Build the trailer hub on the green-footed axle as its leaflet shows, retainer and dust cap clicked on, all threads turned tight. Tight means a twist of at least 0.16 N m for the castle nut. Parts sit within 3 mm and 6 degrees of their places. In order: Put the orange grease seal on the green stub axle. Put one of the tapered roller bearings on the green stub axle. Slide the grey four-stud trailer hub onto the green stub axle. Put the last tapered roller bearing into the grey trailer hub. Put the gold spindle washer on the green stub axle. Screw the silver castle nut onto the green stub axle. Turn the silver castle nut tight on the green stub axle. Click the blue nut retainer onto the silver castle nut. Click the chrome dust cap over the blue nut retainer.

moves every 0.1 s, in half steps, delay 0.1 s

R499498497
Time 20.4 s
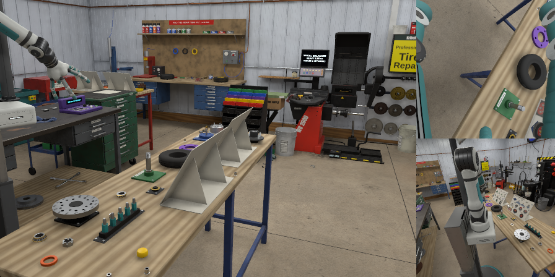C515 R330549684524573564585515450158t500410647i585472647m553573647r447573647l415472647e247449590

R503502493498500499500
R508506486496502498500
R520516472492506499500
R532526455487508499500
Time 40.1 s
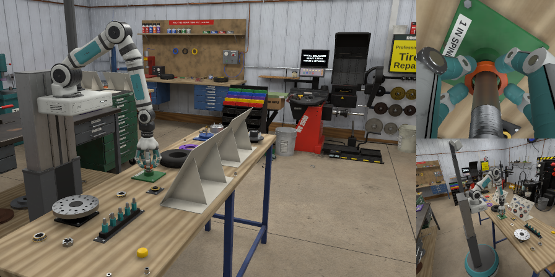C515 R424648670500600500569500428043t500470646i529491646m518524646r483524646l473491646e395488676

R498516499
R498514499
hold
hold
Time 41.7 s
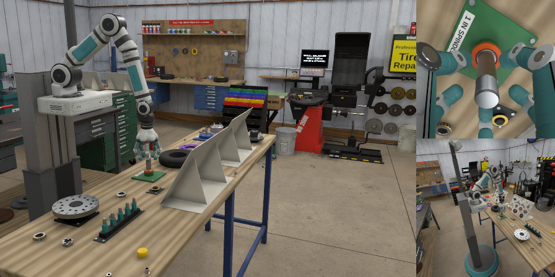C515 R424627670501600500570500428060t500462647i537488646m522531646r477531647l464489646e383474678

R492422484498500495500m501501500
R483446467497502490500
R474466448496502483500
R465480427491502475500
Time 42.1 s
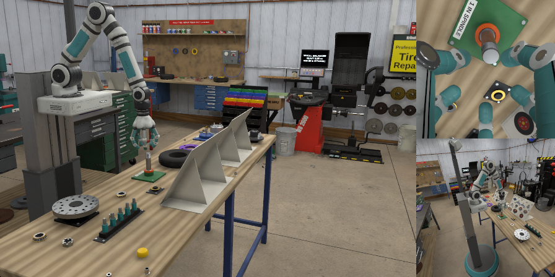C515 R420617662511599497568490428061t500461647i537488647m523531647r477531647l463488646e371464677

R459486412486504471500
R452488407482506471500
R451488404478506474500
R452492402479506478500
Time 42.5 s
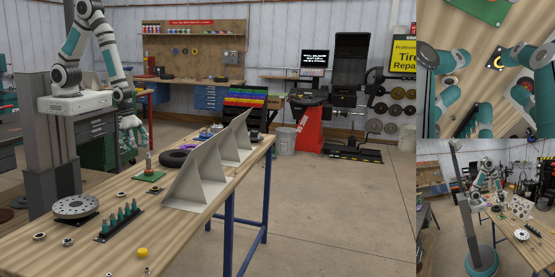C515 R413615644529595485562470428062t500461647i537488647m523531647r477532647l463488647e362460671

R451496398480508485500
R450498400482510491500
R450500401485514494500
R451504404487514499500
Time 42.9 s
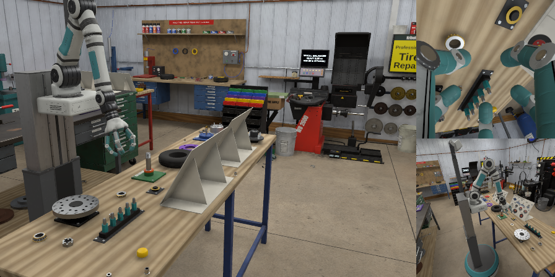C515 R403614622535589471554456428062t500461647i537488647m523531647r477532647l463488647e357461661

R451506404490516503500
R452506402496516505500
R452508402498516506500
R451508404500518506500
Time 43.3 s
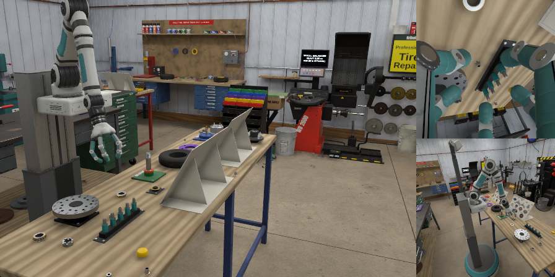C515 R392615601529589464547454424062t500461647i537488647m523531647r477532647l463488647e353464651

R450508406500518504500
R453508405500516504500
R451510404502516505500
R450510406502516505500
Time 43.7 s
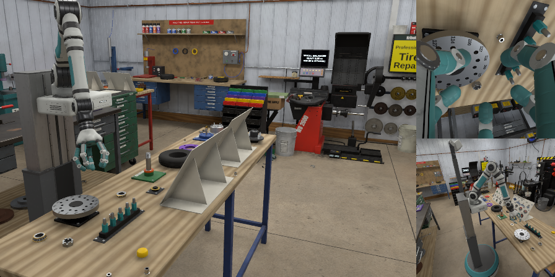C515 R382618580521590462539457418062t500461647i537488647m523531647r477532647l463488647e349469641

R451510409503516503500
R458512422505514504500
R463512437505510504500
R465512442506508502500
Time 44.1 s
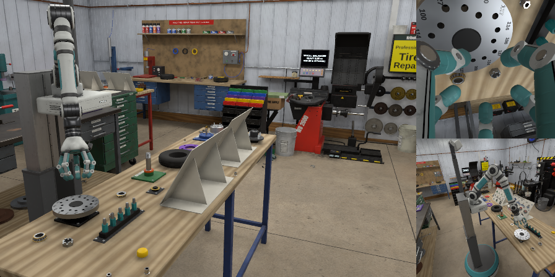C515 R372621562514592464531462413062t500461647i537488647m523531647r477532647l463488647e346474633

R462520435507510503500
R457530420514512503500
R455542415519514506500
R456548417521512507500
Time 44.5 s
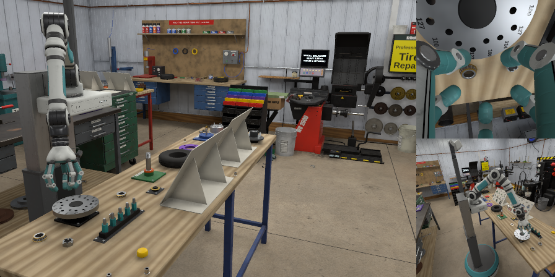C515 R364628547509596473525471407062t500461647i537488647m523531647r477532647l463488647e342485622

R460554425523510507500
R465558434525510508500
R472556447526508506500
R479548461522504505500
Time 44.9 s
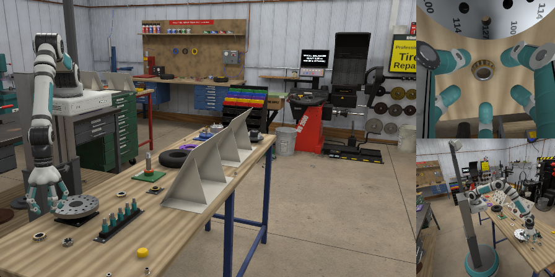C515 R356642532502600494519494402062t500461647i537488647m523531647r477532647l463488647e340507610

R485534474516504504500
R491520485509502504500
R496508494
R497500501500500500500
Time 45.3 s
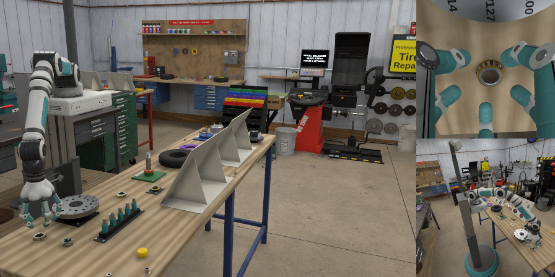C515 R354647529500600500518501402062t500461647i537488647m523531647r477532647l463488647e339519606

R499496502
hold
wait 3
R500498504
hold
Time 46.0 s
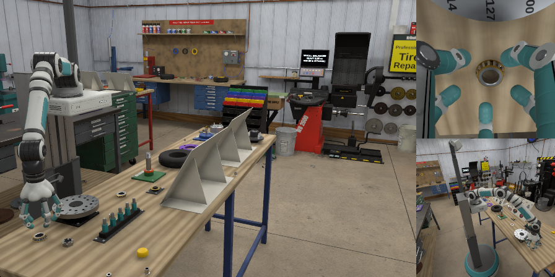C515 R354647529500600500518500402062t500461647i537488647m523531647r477532647l463488647e339519606

R500496504
hold
hold
R497506497
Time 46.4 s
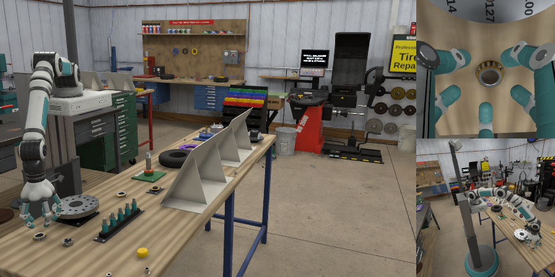C515 R355646529500600500518500402062t500461647i537488647m523531647r477532647l463488647e339519606

R496516488
R496528479
R494536474
R494536482
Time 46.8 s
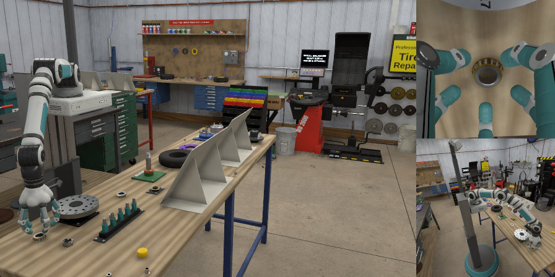C515 R354654524500600500518500402062t500461647i537488647m523531647r477532647l463488647e339529605

R496530494
R500522500
R499516502
hold
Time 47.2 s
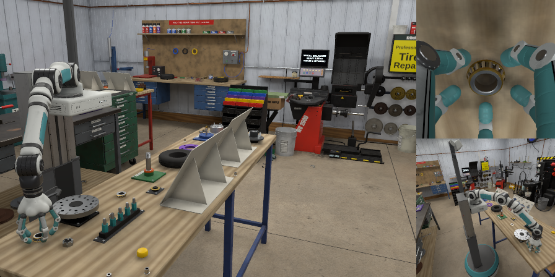C515 R354659523500600500518500402062t500461647i537488647m523531647r477531647l463488647e338536604

hold
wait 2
Rt500504500i497501500m498497500r502497500l503501500
Rt500505500i495501500m497496500r503496500l505501500
Rt500505500r503496500
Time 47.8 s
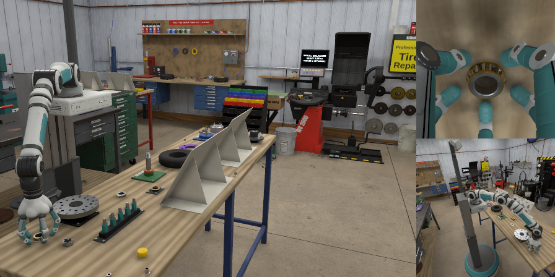C515 R354659523500600500518500402056t500464647i535489647m521529647r479530647l465489647e338536604

Rt500505500i495501500m497496500r503496500l505501500
Rt500505500i495502500m497496500r503496500l505502500
Rt500505500m497496500r503496500
Rt500505500i495502500m497496500r503496500l505502500
